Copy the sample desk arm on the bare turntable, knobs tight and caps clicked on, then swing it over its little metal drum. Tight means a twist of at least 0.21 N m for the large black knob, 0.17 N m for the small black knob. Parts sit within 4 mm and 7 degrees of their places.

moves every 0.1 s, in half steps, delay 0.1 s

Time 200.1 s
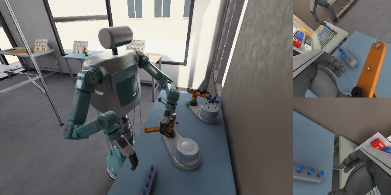C532 R475652352500600500569500428059t515510624i521584625m504584626e398640390 L523665415500600500540500592054t508491624i521422625m504422626e535626507

L458500506t509491500
L454500517t514493501
L468500534t517498501
L499500542t504503500
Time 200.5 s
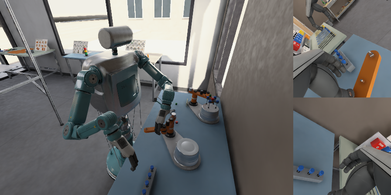C532 R475652352500600500569500428059t515510624i521584625m504584626e398640390 L515665416500600500540500592042t517479624i521422625m504422626e534628507

L523502537t497505500
L534502528
L539500512t496503500
L539498497
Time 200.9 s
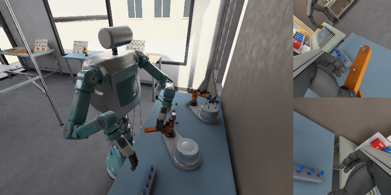C532 R475652352500600500569500428059t515510624i521584625m504584626e398640390 L519665423500600499539501592046t517483624i521422625m504422626e536629515

L529500478
L510500464
L497500463
L493498471
